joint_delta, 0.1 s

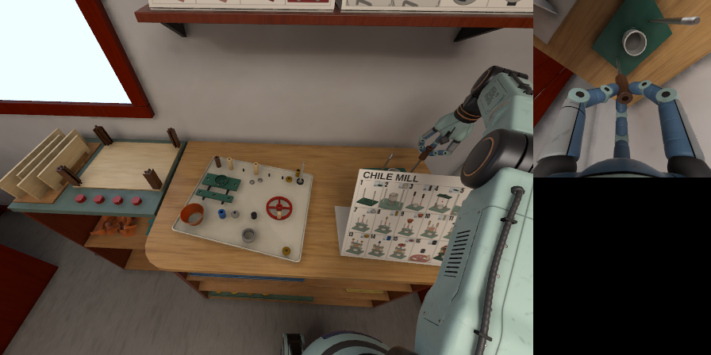R joints 30 55 39 8 76 -48, 621 -330 191, 12 2 -99, 95 30 12, 15, tips 0 -14 145, 16 10 146, -13 6 146. Torso joints 304. Base. Camera 47 214 701, 63 3 -77, 5 -100 0

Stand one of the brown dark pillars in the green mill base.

R498507535501457496485t501506497i487491493m510497495
